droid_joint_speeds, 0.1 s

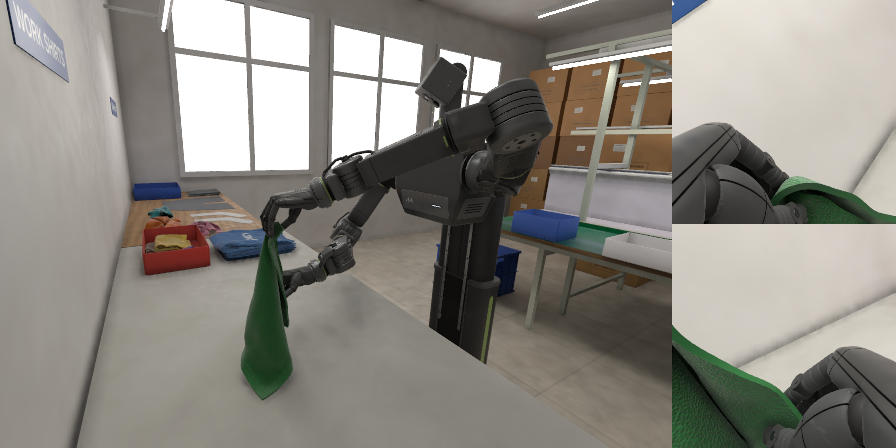R joints 30 13 -59 92 -30 -70 137, 592 -1 130, 69 47 -55, 61 -79 9, 0, tips 15 37 102, 18 49 105, 3 47 104, -11 43 102, -23 45 92. L joints -61 145 51 104 33 -27 91, 627 79 331, 38 -19 -90, -82 39 -43, 0, tips 15 -35 103, 16 -49 106, 3 -44 104, -11 -41 102, -23 -42 92. Torso joints 791. Base. Camera 842 714 514, -49 -84 -24, -87 49 3

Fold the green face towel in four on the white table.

[0.09, 0.25, 0.05, 0.40, 0.31, -0.13, -0.50, 1.00, 0.000, 0.000, 0.000, 0.001, -0.013, -0.005, 0.000, 0.000, 0.000, 0.000, 0.000, 0.000, 0.000, 0.000, 0.000, 0.21, 0.03, -0.12, 0.07, 0.32, -0.01, -0.06, 1.00, 0.000, 0.000, 0.000, 0.000, 0.000, 0.000, 0.000, 0.000, 0.000, 0.000, 0.000, 0.000, 0.000, 0.000, 0.000, 0.000, 0.000, 0.000, 0.00]
